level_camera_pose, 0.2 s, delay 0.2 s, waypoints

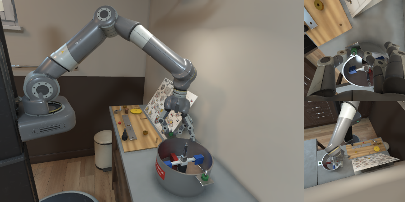R 126 388 654, -5 100 0, 98 5 -17, 16, tips 0 -21 176, 30 95 176, 0 18 178, -30 98 175. Camera 525, 3 36 93, 100 -9 0
R532597414495600500598505483016t500500500i500500500m500500500r500500500

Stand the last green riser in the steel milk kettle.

R532598414494600501598506482002t500508497m500488496
